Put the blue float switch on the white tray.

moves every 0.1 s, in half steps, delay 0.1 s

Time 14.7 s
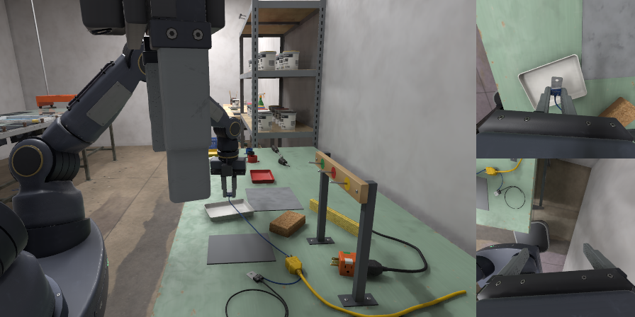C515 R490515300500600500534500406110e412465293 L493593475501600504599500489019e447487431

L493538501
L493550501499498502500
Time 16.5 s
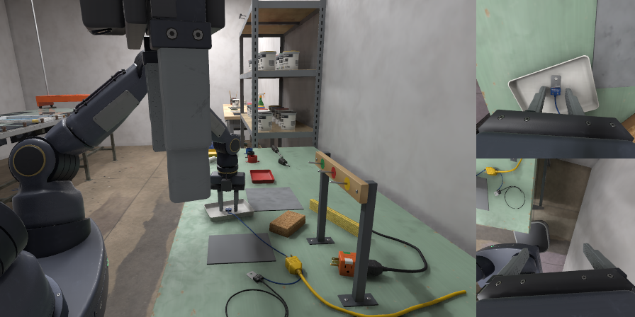C515 R490515300500600500534500406110e412465293 L492606475500600504600501490038e452493434

L498428495
L497414488500500500540
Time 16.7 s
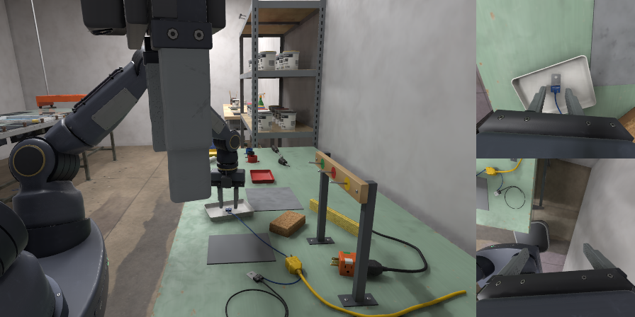C515 R490515300500600500534500406110e412465293 L492602475500600504600501490038e450491433

L496404480
L494406480500500500529
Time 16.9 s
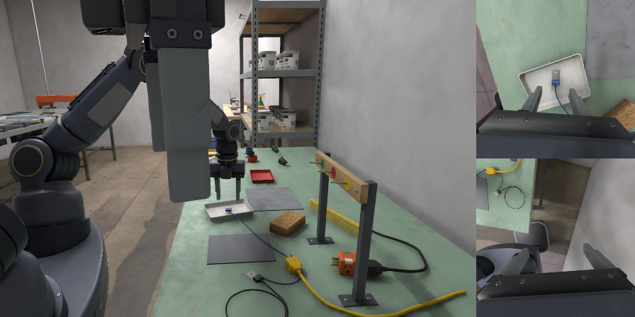C515 R490515300500600500534500406110e412465293 L492593474500600504600500490061e446486431

L495422482
L497444488
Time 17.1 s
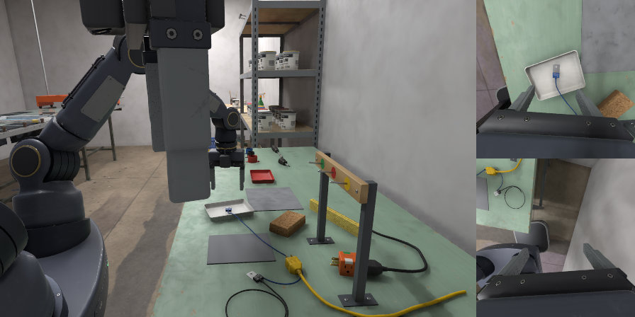C515 R490515300500600500534500406110e412465293 L492584472500600504599500490089e442481428

L499472493
hold
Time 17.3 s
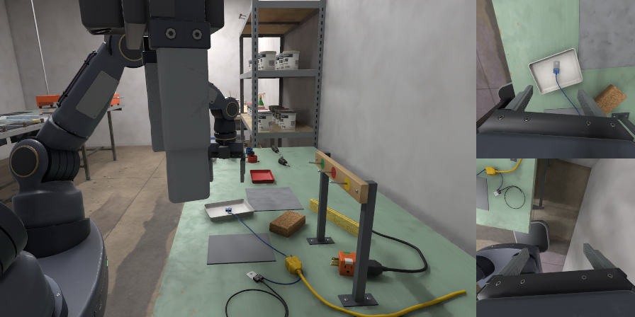C515 R490515300500600500534500406110e412465293 L492577471500600504599500490090e439479427

hold
hold
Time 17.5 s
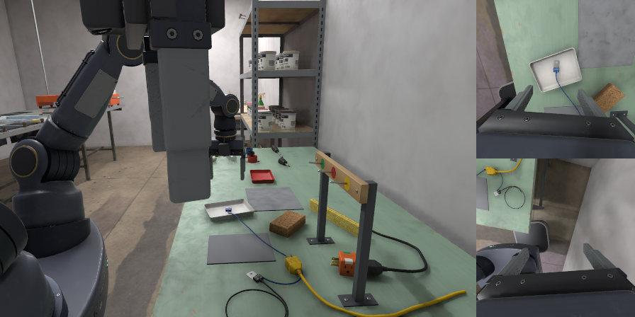C515 R490515300500600500534500406110e412465293 L492576470500600504600500490090e438478427

hold
hold
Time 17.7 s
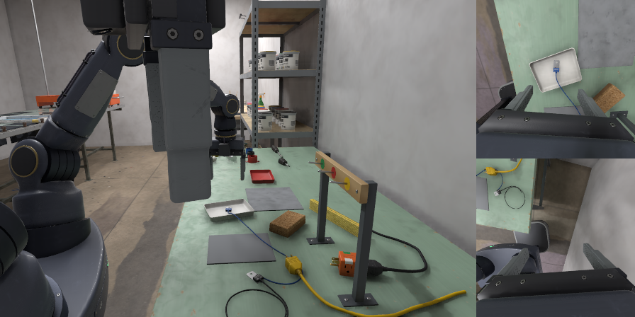C515 R490515300500600500534500406110e412465293 L492576470500600504600501490090e438478427

hold
hold
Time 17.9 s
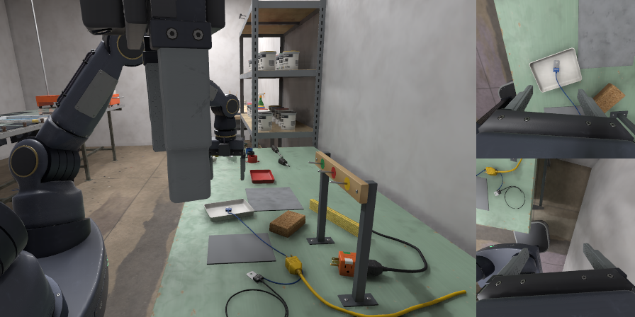C515 R490515300500600500534500406110e412465293 L492576470500600504600501490090e438478427

hold
hold
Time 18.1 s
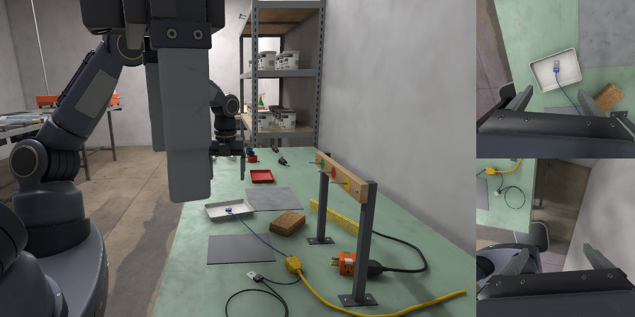C515 R490515300500600500534500406110e412465293 L492576470500600504600501490090e438478427

done
